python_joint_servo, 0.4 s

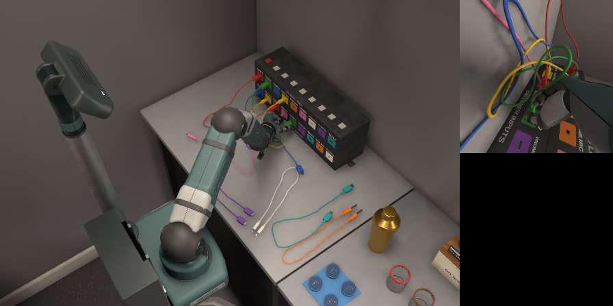R joints -33 60 92 -38 -70, 677 365 52, 85 -13 -51, 15 99 1, 7, tips 16 31 124, 15 60 125, 7 45 63. Torso joints 697. Base. Camera -115 -640 1497, 29 55 -78, 84 -54 -6
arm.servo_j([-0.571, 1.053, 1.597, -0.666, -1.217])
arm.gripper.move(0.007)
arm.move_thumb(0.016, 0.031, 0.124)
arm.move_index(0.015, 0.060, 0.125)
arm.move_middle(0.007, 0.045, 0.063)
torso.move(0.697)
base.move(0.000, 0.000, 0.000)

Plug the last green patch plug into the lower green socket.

arm.servo_j([-0.563, 1.051, 1.592, -0.659, -1.219])
arm.gripper.move(0.000)
arm.move_thumb(0.016, 0.048, 0.119)
arm.move_index(0.018, 0.044, 0.119)
arm.move_middle(0.006, 0.045, 0.063)
